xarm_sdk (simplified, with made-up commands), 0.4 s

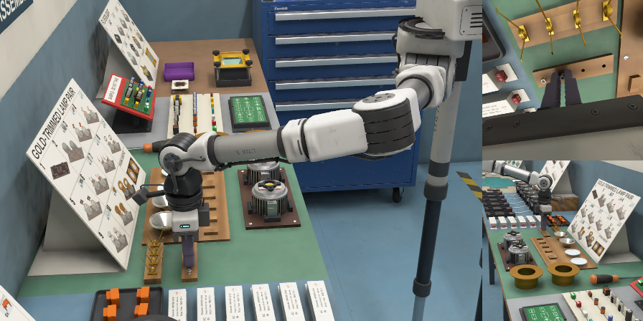R 760 177 25, -1 -1 -100, -5 -100 1, 9. Base. Camera 766 1242 741, -10 -90 -43, -99 12 -2
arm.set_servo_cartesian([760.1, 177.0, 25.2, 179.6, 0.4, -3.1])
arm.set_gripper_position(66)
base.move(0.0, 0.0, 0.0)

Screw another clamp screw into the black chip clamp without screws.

arm.set_servo_cartesian([759.9, 176.6, 35.8, 179.6, 0.3, -2.1])
arm.set_gripper_position(0)
base.move(0.2, 0.0, 0.0)
